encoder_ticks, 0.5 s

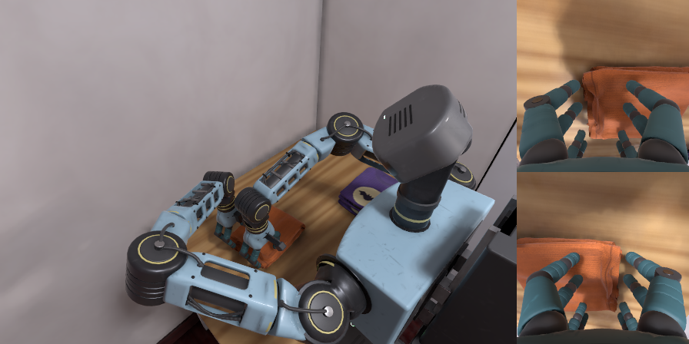R joints 111 -16 -104 81 110 -79 -7, 345 148 48, 6 -8 -100, -15 98 -9, 61, tips 18 -39 131, 19 39 131, -19 39 131, -19 -39 131. L joints 119 44 -122 108 111 -70 153, 450 163 49, -3 -9 -100, 16 -98 9, 61, tips 19 39 131, 19 -39 131, -19 -39 131, -19 39 131. Torso joints 527. Base. Camera -58 407 737, 64 -44 -63, -62 -78 -9
3309,1863,863,2970,3303,1150,1973,61,18,-39,131,19,39,131,-19,39,131,-19,-39,131,3403,2549,658,3274,3315,1246,3789,61,19,39,131,19,-39,131,-19,-39,131,-19,39,131,527,0,0,2048

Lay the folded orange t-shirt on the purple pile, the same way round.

3300,1861,856,2970,3296,1157,1975,62,18,-39,131,19,39,131,-19,39,131,-19,-39,131,3394,2548,654,3275,3306,1256,3792,62,19,39,131,19,-39,131,-19,-39,131,-19,39,131,527,0,0,2048
